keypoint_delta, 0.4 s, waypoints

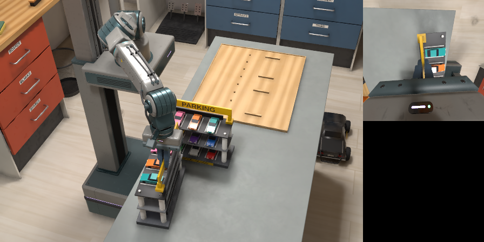R -92 987 895, -2 100 -9, -97 0 22, 5. Base. Camera 2041, -3 67 74, 100 4 0

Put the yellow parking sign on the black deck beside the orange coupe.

R499503500497501502507501500 B500500500
